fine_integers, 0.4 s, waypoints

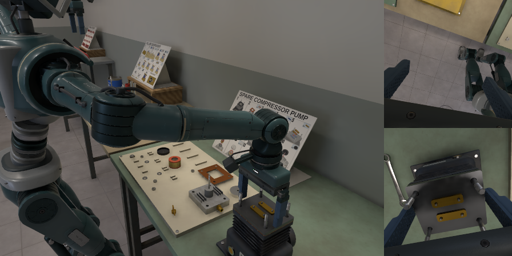R 346 -642 174, 1 0 -100, 10 100 0, 105. L 283 395 512, 0 0 -100, 0 -100 0, 110. Base. Camera -95 -960 605, 55 73 -40, 80 -60 0
34640,-64163,17438,1548,31293,34,10515,28279,39538,51170,-31414,-21,-30,11000,0,0,0

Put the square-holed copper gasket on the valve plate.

36331,-60980,23522,-441,31400,53,10515,28272,39546,51187,-31414,-13,-33,11000,-10,-18,-1
